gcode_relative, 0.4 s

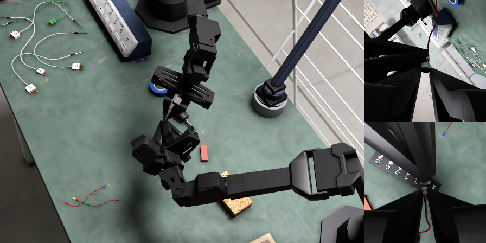R 360 -6 181, 37 0 -93, 64 -73 25, 5. L 385 14 188, -34 -93 -10, 66 -16 -74, 9. Camera 817 582 1227, -37 -43 -82, -84 53 10

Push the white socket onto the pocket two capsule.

T1 G91 G1 X-0.4 Y1.1 Z0.7 A0.4 B-0.3 C-0.4 S0.0
T2 G91 G1 X-4.1 Y-2.3 Z-1.8 A0.7 B0.4 C-0.5 S3.9
